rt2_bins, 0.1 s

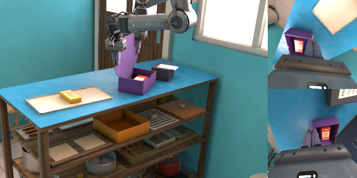R 362 -156 171, -3 17 -98, -99 -13 0, 6. L 326 119 171, 2 -17 -99, 99 13 0, 6. Base. Camera -515 1478 622, 45 -83 -35, -87 -49 5

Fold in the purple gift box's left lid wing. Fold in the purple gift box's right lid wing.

0 127 128 128 128 128 120 245 127 128 128 128 128 137 245 128 128 128
